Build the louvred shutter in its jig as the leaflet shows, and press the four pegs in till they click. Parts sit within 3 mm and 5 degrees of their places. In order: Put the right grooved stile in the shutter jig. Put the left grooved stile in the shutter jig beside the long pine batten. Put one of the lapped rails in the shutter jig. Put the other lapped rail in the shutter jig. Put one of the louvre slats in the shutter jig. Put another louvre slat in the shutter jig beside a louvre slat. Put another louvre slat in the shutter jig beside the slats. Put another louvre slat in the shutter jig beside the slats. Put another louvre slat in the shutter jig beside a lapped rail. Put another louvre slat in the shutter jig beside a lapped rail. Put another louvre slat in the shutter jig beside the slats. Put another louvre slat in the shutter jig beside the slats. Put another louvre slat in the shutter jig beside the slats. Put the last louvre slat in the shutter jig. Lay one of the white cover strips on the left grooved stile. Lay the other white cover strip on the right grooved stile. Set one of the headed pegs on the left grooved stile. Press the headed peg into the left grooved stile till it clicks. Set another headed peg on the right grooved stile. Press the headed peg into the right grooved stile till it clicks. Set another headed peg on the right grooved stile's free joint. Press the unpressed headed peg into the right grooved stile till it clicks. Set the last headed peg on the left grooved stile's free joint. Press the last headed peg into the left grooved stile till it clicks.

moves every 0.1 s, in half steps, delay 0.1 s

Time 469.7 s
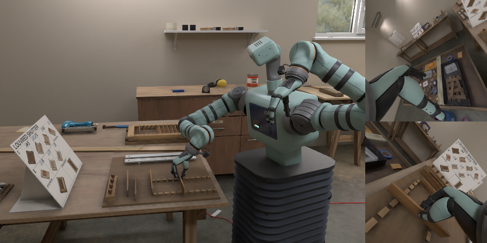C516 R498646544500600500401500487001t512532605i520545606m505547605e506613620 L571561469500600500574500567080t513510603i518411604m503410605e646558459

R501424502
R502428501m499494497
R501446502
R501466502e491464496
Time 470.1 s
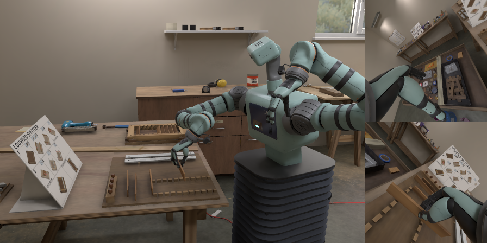C516 R497631544500600500401500487001t512532604i520545606m506547605e503604619 L571561469500600500574500567080t513510603i518411604m503410605e646558459

hold
R501494504
hold
hold
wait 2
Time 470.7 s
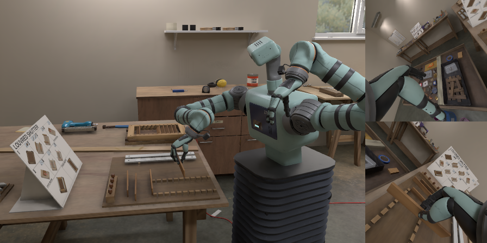C516 R497629544500600500401500487001t512532604i520546606m505547605e502599619 L571561469500600500574500567080t513510603i518411604m503410605e646558459

R502498506
hold
hold
hold
R490498515
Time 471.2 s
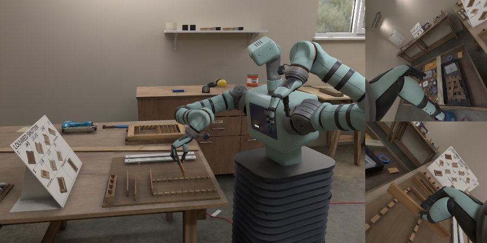C516 R497629545500600500401500487001t512532604i520546606m505547605e502599619 L571561469500600500574500567080t513510603i518411604m503410605e646558459

R474498532499500504500
R449496556498502509500
R428496578496502509500
R416498592495502512500
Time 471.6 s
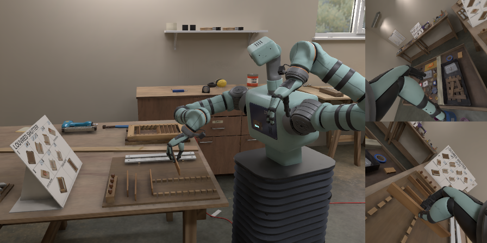C516 R493629549498600500401498487001t512532604i520546606m505547605e501601627 L571562468500600501574500567080t513510603i518411604m503410605e646558459

R409498598496502514500
R410498602497502513500
R413498605497502513500
R418498608496502516500
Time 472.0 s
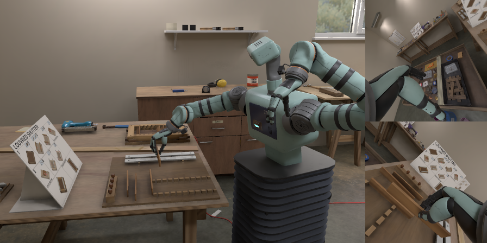C516 R473629569489599497401489489001t512532604i520546606m505547605e503603650 L571561469500600500574500567080t513510603i518411604m503410605e646558459

R423498611496502516500
R428498615496502516500
R434496620496500516500
R441496622496500516500
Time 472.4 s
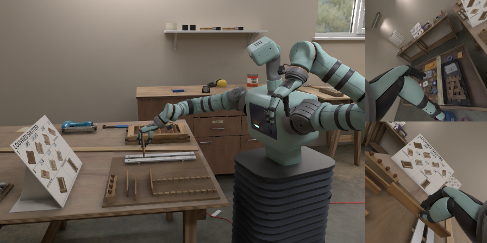C516 R452629597477597494403477491001t512532604i520546606m505547605e511601672 L571561469500600501574500567080t513510603i518411604m503410605e646558459

R447498623496502516500
R454498627495502518500t501512496i499493497
R464498631495502518500
R473498634496502516500e554448553
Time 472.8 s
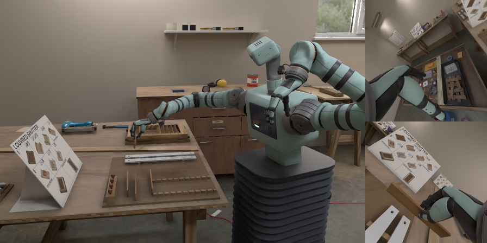C516 R439629624465593491407465492001t512532604i520545606m505547605e523594689 L571561469500600500574500567080t513510603i518411604m503410605e646558459

R481498634496502516500
R489498634495502518500
R498498635497502518500
R508500635496500516500
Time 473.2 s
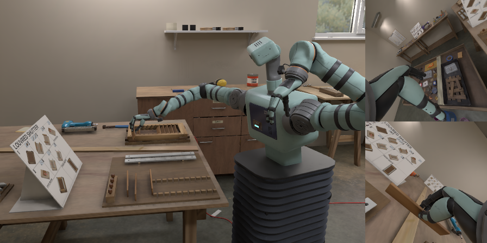C516 R434629654454588489412453495001t511532605i520545606m505547605e535583700 L571561469500600500574500567080t513510603i518411604m503410605e646558459

R516500633496500516500
R527500634496502516500
R534500636497502518500
R538500637499502517500
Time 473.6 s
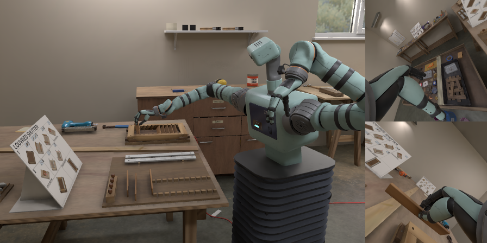C516 R437629684444582486418443495001t511532605i520545606m505547605e549585707 L571561469500600500574500567080t513510603i518411604m503410605e646558459

R538506629498504515500
R532522601497504513500
R523540568496502509500
R512544534
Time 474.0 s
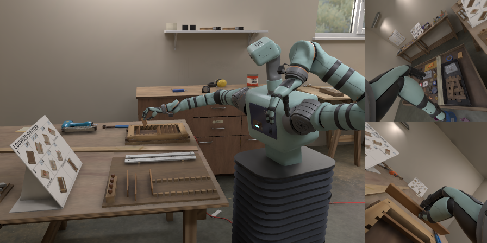C516 R444631711435575486425434497001t511532605i520545606m505547605e560597710 L571561469500600500574500567080t513510603i518411604m503410605e646558459

R505538511
R502520501501500502500
hold
hold
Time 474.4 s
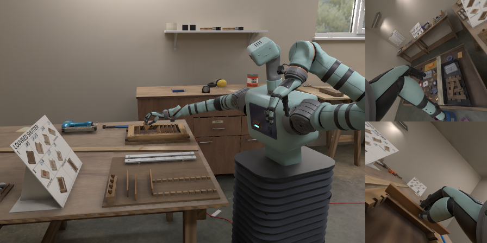C516 R445639716434573485426433498001t511532605i520545606m505547605e560605708 L571561469500600500574500567080t513510603i518411604m503410605e646558459

hold
hold
hold
R501496498t503513495m499495498
hold
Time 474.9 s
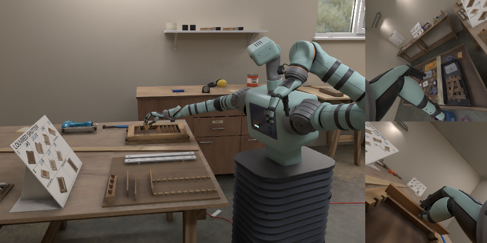C516 R445639716434573485426433498001t511532605i520545606m505547605e560606707 L571561469500600500574500567080t513510603i518411604m503410605e646558459

hold
hold
R501498498499508498500
R498502494499514496500
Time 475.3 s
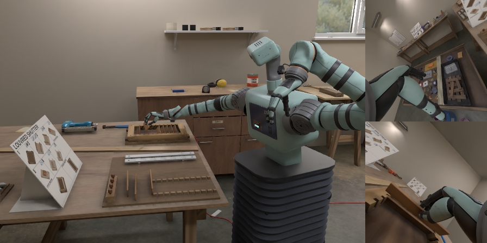C516 R445639715434573486426433498001t512532604i521545606m505547606e560606707 L571561469500600500574500567080t513510603i518411604m503410605e646558459

R496502495499512496500
R497502497
R499506498500502500500
R500508500
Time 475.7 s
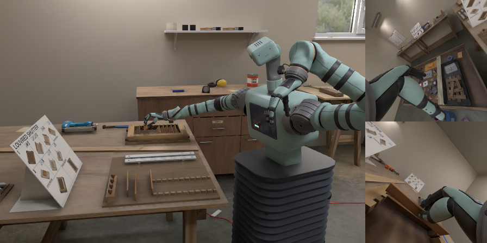C516 R444641715434575490425435504001t512532604i521545606m505547606e560606707 L571561469500600500574500567080t513510603i518411604m503410605e646558459

R501506502
R502500506
R503498503502500499500
R502500499506500500500
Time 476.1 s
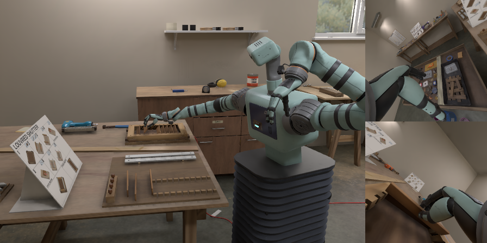C516 R444642715434575490425434504001t512532604i521545606m505547606e559607707 L571561469500600500574500567080t513510603i518411604m503410605e646558459

R503502497506500500500
R501504496504500501500
R497504497
R493506498
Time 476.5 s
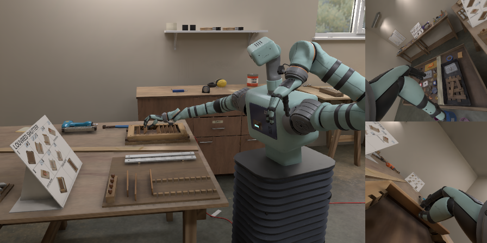C516 R444644715434575493425434502001t512532604i521545606m505547606e559608706 L571561469500600500574500567080t513510603i518411604m503410605e646558459

R491512496
R487514497
R487516497
R487514497
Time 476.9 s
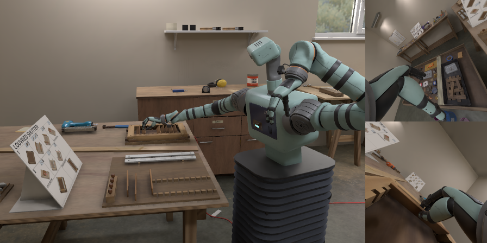C516 R441647714434575493425434502001t512532604i521545606m505547606e556611705 L571561469500600500574500567080t513510603i518411604m503410605e646558459

R493506498
hold
R502496499
hold
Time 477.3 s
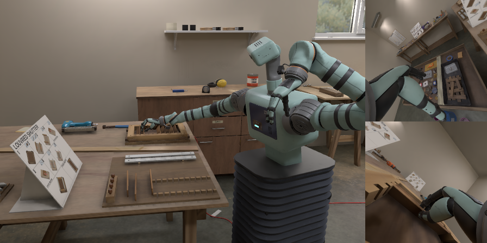C516 R439649714434575493425434502001t512532604i521545606m505547606e554613703 L571561469500600500574500567080t513510603i518411604m503410605e646558459

Rt502509497i498495498m500495498
Rt501503499i499498499m500498499
Rt500499500i500501500m500501500
Rt500499500m500502500
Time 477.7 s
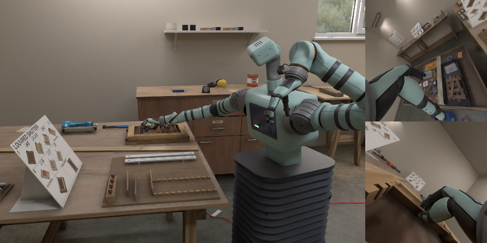C516 R439650714434575493425434502003t512531604i520545606m505547606e554613703 L571561469500600500574500567080t513510603i518411604m503410605e646558459

Rt500499500i500502500m500502500
Rt500498500i500503500m500503500
Rt501495500i500507500m500504500
Ri500506500
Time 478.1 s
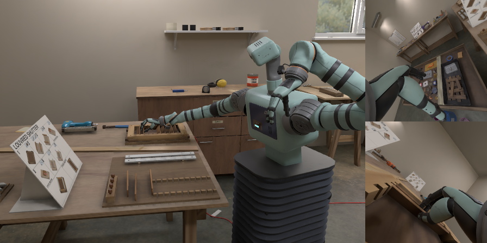C516 R439649714434575493425434502008t511529605i520548606m505550606e554613703 L571561469500600500574500567080t513510603i518411604m503410605e646558459

Rt501498500i500503500
hold
R504494499
R513486501
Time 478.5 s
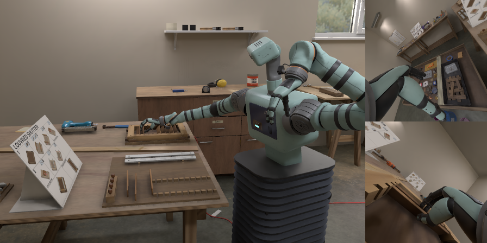C516 R439649714434575493425434502014t512526605i520553606m505553606e554613703 L571561469500600500574500567080t513510603i518411604m503410605e646558459

R519472503
R521452502
R518436497
R512420476501500498500
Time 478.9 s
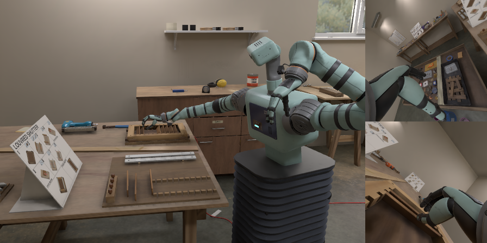C516 R443642715434575494425434502014t512526605i520552606m505553606e558608706 L571561469500600500574500567080t513510603i518411604m503410605e646558459

R510414447500498494500
R512444409501496489500
R517480381502496485500
R518492372502498485500
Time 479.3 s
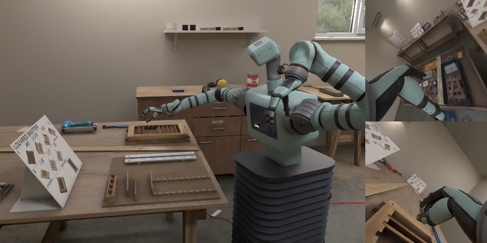C516 R445629703438578494422438500014t512526605i520552606m505553606e561592711 L571561469500600500574500567080t513510603i518411604m503410605e646558459

R518494370504496484500e466438491
R518496372503496482500e451436482
R519496374501496483500e443440474
R516496387500496485500e439440467
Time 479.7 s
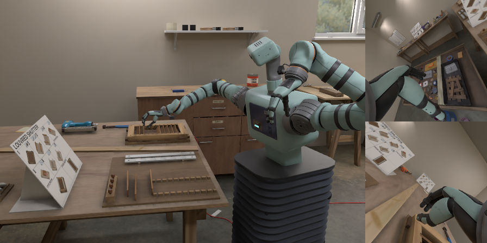C516 R449629671450586495414449497014t512526605i520552606m505553606e554579709 L571561469500600500574500567080t513510603i518411604m503410605e646558459

R515496404501498487500e446454469
R513494413503498489500e457506481
R514494401503498487500e457568489
R517496381501496483500e443602474
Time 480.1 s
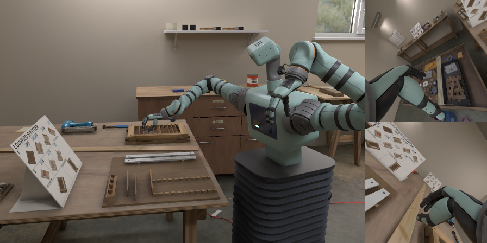C516 R452629649458590496410457496014t512526605i520552606m505553606e543573703 L571561469500600500574500567080t513510603i518411604m503410605e646558459

R517494369501494483500e429602455
R517494367502494485500e419590433
R517492369502496485500
R518492370502496485500
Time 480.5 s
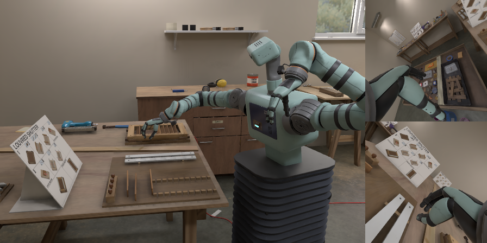C516 R456629621470595496405470492014t512526605i520552606m505553606e528594694 L571561469500600500574500567080t513510603i518411604m503410605e646558459

R518492372502496485500
R519494374502498485500
R519494374502498485500
R517494373502496485500
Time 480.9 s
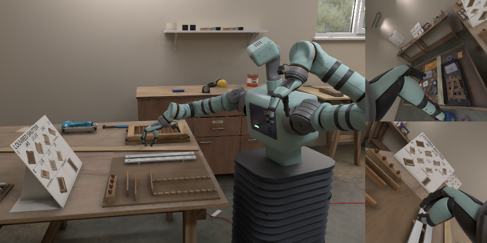C516 R460629592482598498402482490014t512526605i520552606m505553606e511606670 L571561469500600500574500567080t513510603i518411604m503410605e646558459

R517496373502496485500
R518500377502498485500
R518510385500498485500
R516524400499498488500
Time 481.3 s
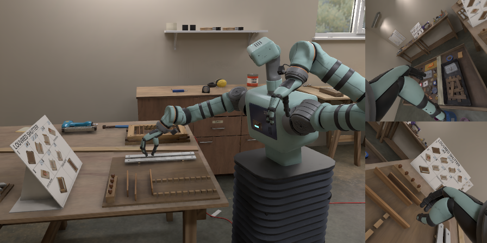C516 R464629563495600500401495487014t512526605i520552606m505553606e503607641 L571561469500600500574500567080t513510603i518411604m503410605e646558459

R511548435500498492500
R504564468
R500556492
R499540504
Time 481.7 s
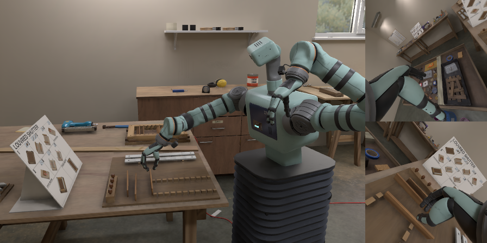C516 R467640550500600501401500486014t512526605i520552606m505553606e504610625 L571562468500600500574500567080t513510603i518411604m503410605e646558459

R500520506
hold
hold
hold
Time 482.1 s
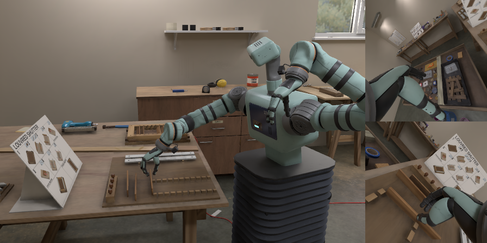C516 R466645550500600500401500486014t512526605i520552606m505553606e505613626 L571561469500600500574500567080t513510603i518411604m503410605e646558459

hold
hold
R501498504
R502498506
hold
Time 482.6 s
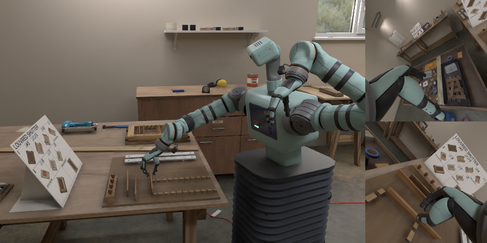C516 R466645550500600500401500486014t512526605i520552606m505553606e505613626 L571561469500600500574500567080t513510603i518411604m503410605e646558459

hold
R501498502
R501510502
R501522504
R503526503e503504503
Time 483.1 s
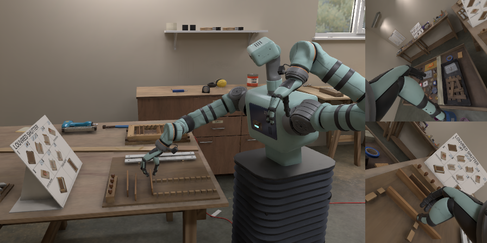C516 R466646550500600500401500486014t512526605i520552606m505553606e505614627 L571561469500600500574500567080t513510603i518411604m503410605e646558459

R503524503
R501512504
hold
hold
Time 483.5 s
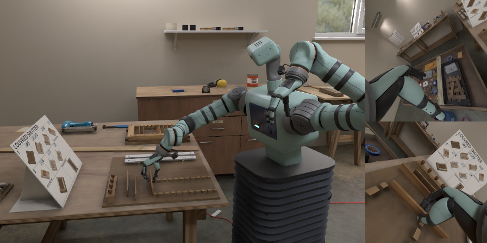C516 R466651551500600500401500486014t512526605i520552606m505553606e506615627 L571561469500600500574500567080t513510603i518411604m503410605e646558459

Rt500504500i500496500m500496500
Rt500506500i500494500m500494500
Ri500494500m501494500
Rt500505500i500493500m500494500
Rt500501499m500496499
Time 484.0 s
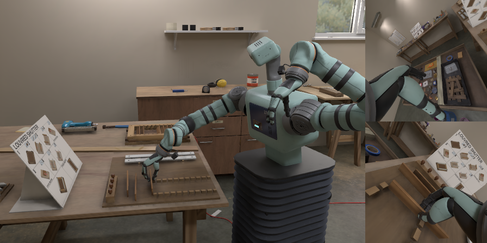C516 R466651551500600500401500486005t512530605i520548606m505548606e506615627 L571561469500600500574500567080t513510603i518411604m503410605e646558459

Rt501506498i499497498m500498498
Rt501511496i498496497m500497497
Rt502515495i498495497m500496497
R501494502t502513496
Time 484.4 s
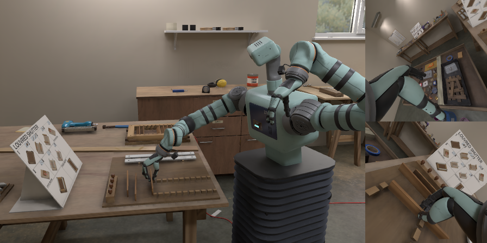C516 R466651551500600500401500486003t512530605i521545606m505546605e506615627 L571561469500600500574500567080t513510603i518411604m503410605e646558459

R501484502m499494498
R502470501
R502456501
R501444502
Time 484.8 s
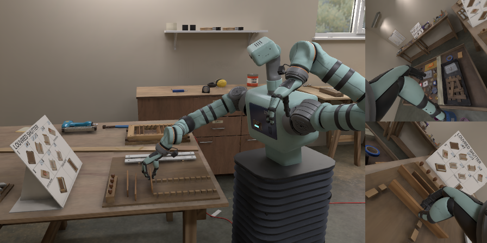C516 R466648551500600500401500486001t513532604i520546606m505546606e506614627 L571561469500600500574500567080t513510603i518411604m503410605e646558459

R501428502
R503422503
R501436504
R501458502
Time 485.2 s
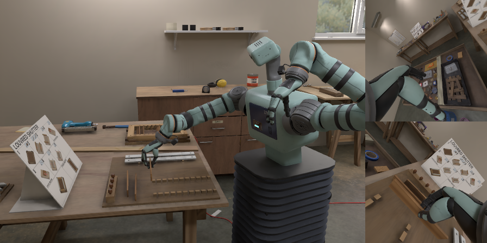C516 R466636550500600500401500486001t513532604i520546606m505546606e503608626 L571561469500600500574500567080t513510603i518411604m503410605e646558459

R501478502
hold
hold
hold
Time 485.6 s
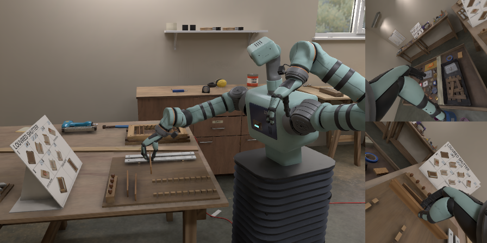C516 R466629550500600500401500486001t513532604i520546606m505546606e502605625 L571561469500600500574500567080t513510603i518411604m503410605e646558459

R497496518
R488496539499500504500
R476496569498500509500
R463498598497500511500
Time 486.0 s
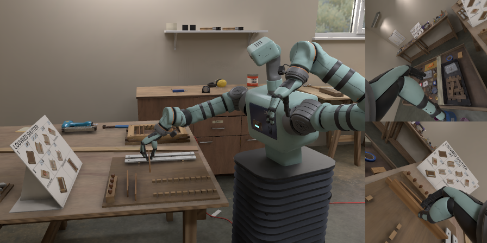C516 R465629554498600500401498486001t513532604i520546606m505546606e502606629 L571562468500600501574500567080t513510603i518411604m503410605e646558459

R457498616497500513500
R455498622500502515500
R456498626500502515500
R461498627498500515500e534484613
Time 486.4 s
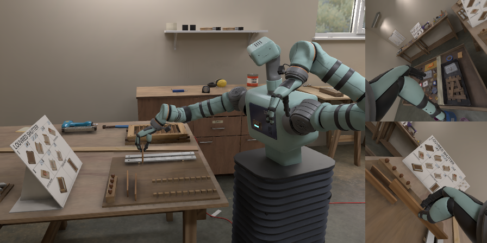C516 R454629581487599499402487486001t513532604i520546606m505546606e504607651 L571561469500600500574500567080t513510603i518411604m503410605e646558459

R467498628498500515500
R471498628498502515500
R476498629498502515500
R481498632499500517500
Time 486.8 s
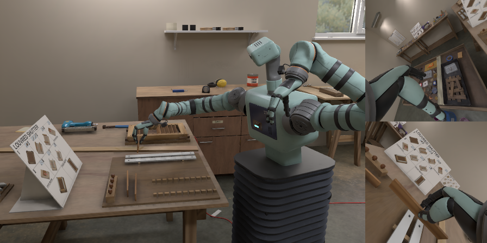C516 R447629606477597497404477487001t513532604i520546606m505546606e514603676 L571561469500600500574500567080t513510603i518411604m503410605e646558459

R485498633499500517500
R489498632498502515500
R493498633498502515500
R500498633499502517500e565428548
